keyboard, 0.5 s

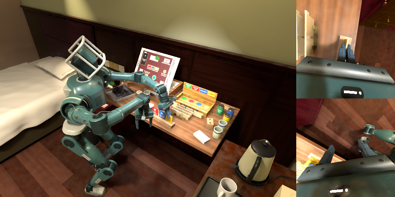R -24 832 888, 0 100 0, -97 0 -23, 74. L 153 871 1027, 30 91 -28, -68 0 -73, 4. Base. Camera 1239, 0 57 82, 100 0 0

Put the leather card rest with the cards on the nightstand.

L> f5 z19
